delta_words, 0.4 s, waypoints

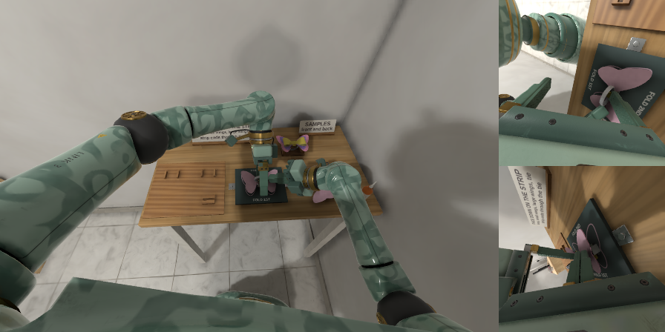R 77 519 338, -74 57 37, 50 82 -26, 0. L 36 481 300, 4 82 -57, -4 57 82, 110. Base. Head 7 53. Camera 559, 0 80 60, 100 0 0

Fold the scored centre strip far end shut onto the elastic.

R right 0 tipaway 0 open 5 L right 1 down 5 near 1 tipaway 2 close 1 E499500
